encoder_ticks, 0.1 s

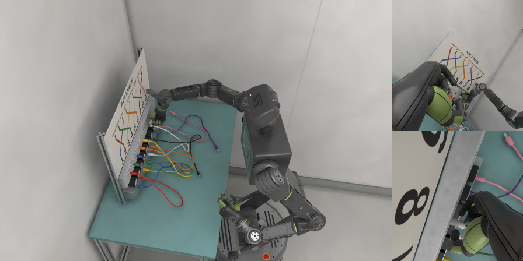R joints 53 55 -43 91 65 -82 146, 579 -324 168, 57 59 -57, -14 -62 -78, 17, tips 17 24 106, 17 70 108, 7 44 73, -10 41 63, -22 40 58. L joints -48 14 29 134 143 -62 -30, 209 180 249, 8 -99 9, -87 -11 -49, 17, tips 17 -25 106, 17 -69 108, 6 -44 75, -10 -40 66, -21 -39 59. Torso joints 454. Base. Camera 389 1038 1746, -3 -64 -77, -100 7 -2
2654,2673,1554,3088,2793,1111,3706,17,17,24,106,17,70,108,7,44,73,-10,41,63,-22,40,58,1499,2202,2373,3576,3671,1341,1703,17,17,-25,106,17,-69,108,6,-44,75,-10,-40,66,-21,-39,59,454,0,0,2048

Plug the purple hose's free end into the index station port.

2651,2680,1561,3088,2807,1114,3695,17,17,25,106,17,69,107,7,44,74,-10,41,65,-22,40,59,1499,2202,2373,3576,3671,1341,1702,17,17,-24,106,17,-69,108,6,-44,75,-10,-40,66,-21,-39,59,454,0,0,2048
